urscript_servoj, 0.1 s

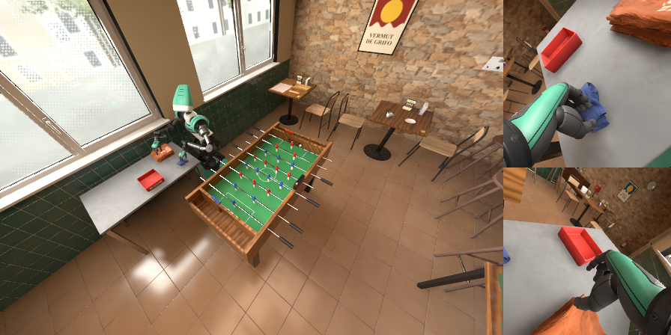R joints 43 31 -40 110 42 -66 10, 529 -34 154, 17 13 -98, 75 63 21, 41, tips 15 8 125, 15 85 126, 6 44 75, -10 40 66, -21 39 59. L joints 22 63 -51 142 18 -78 67, 341 154 49, -6 0 -100, -100 6 5, 24, tips 15 -28 124, 21 -67 125, 4 -67 125, -13 -67 122, -28 -70 110. Torso joints 259. Base. Camera 635 1816 1436, -41 -53 -74, -74 67 -6
servoj([0.7419, 0.5428, -0.6938, 1.9268, 0.7318, -1.1524, 0.1712]) # right
rq_move(145) # right
set_thumb([0.015, 0.008, 0.125]) # right
set_index([0.015, 0.085, 0.126]) # right
set_middle([0.006, 0.044, 0.075]) # right
set_ring([-0.010, 0.040, 0.066]) # right
set_little([-0.021, 0.039, 0.059]) # right
servoj([0.3810, 1.0916, -0.8942, 2.4811, 0.3062, -1.3583, 1.1638]) # left
rq_move(192) # left
set_thumb([0.015, -0.028, 0.124]) # left
set_index([0.021, -0.067, 0.125]) # left
set_middle([0.004, -0.067, 0.125]) # left
set_ring([-0.013, -0.067, 0.122]) # left
set_little([-0.028, -0.070, 0.110]) # left
set_torso([0.259])
set_base([0.000, 0.000, 0.0000])

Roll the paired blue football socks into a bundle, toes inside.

set_middle([0.006, 0.043, 0.075]) # right
servoj([0.3815, 1.0917, -0.8938, 2.4804, 0.3077, -1.3577, 1.1634]) # left
rq_move(185) # left
set_thumb([0.015, -0.026, 0.124]) # left
set_index([0.021, -0.068, 0.125]) # left
set_middle([0.004, -0.068, 0.125]) # left
set_ring([-0.013, -0.068, 0.122]) # left
